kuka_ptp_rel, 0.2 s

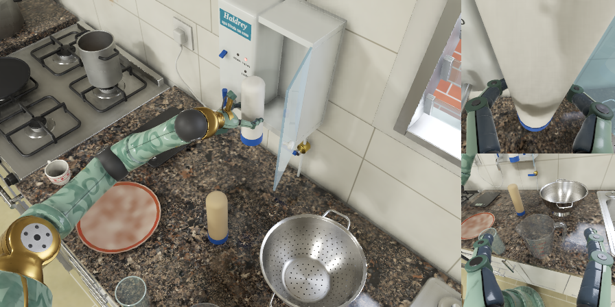R joints 29 55 4 144 97 -63 95, 304 -99 292, 43 85 -31, 88 -47 -7, 83, tips 0 -50 96, 0 49 97. L joints 53 66 -13 97 -153 77 -52, 469 481 331, 76 55 -35, 59 -81 0, 44, tips 0 27 96, 0 -27 96. Torso joints 437. Camera 411 -214 1010, 1 65 -76, 100 -1 0

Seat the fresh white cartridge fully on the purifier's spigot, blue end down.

R: PTP_REL {A1 -0.05, A2 0.03, A3 0.10, A4 0.10, A5 0.02, A6 0.00, A7 0.07}
L: PTP_REL {A1 9.01, A2 -3.33, A3 -3.34, A4 -5.16, A5 -2.17, A6 2.37, A7 -3.67}
L: GRIP(29.4)
